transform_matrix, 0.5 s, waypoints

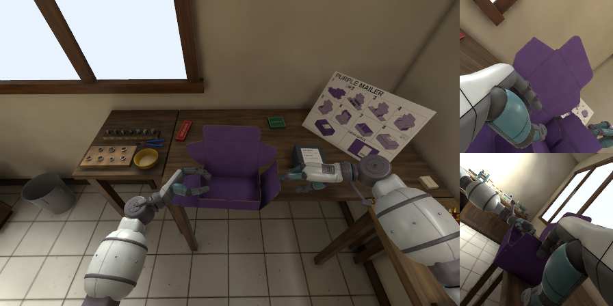R 525 -223 105, 18 53 -83, 10 83 55, 44, tips 21 14 153, 21 102 154, 9 54 93. L 546 90 87, -4 -100 -6, -98 5 -17, 27, tips 21 -35 153, 30 -82 154, 5 -81 154. Base. Head 0 49. Camera 128 -1 729, 66 0 -75, 0 -100 0
right matrix: -0.979 0.101 0.176 0.525 0.180 0.831 0.526 -0.223 -0.094 0.547 -0.832 0.105; gripper: 0.044; thumb: 0.021 0.014 0.153; index: 0.021 0.102 0.154; middle: 0.009 0.054 0.093
left matrix: -0.171 -0.985 -0.038 0.546 -0.049 0.047 -0.998 0.090 0.984 -0.169 -0.056 0.087; gripper: 0.027; thumb: 0.021 -0.035 0.153; index: 0.030 -0.082 0.154; middle: 0.005 -0.081 0.154
base: 0.000 0.000 0.000
head: -0.001 0.849

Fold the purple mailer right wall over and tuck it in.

right matrix: -0.994 -0.001 0.107 0.540 0.059 0.830 0.554 -0.143 -0.090 0.557 -0.826 0.116; thumb: 0.021 0.013 0.153; index: 0.021 0.103 0.154
left matrix: -0.165 -0.986 -0.039 0.546 -0.038 0.046 -0.998 0.090 0.986 -0.163 -0.045 0.080; gripper: 0.030; thumb: 0.015 -0.032 0.153; index: 0.030 -0.082 0.155; middle: 0.004 -0.082 0.155
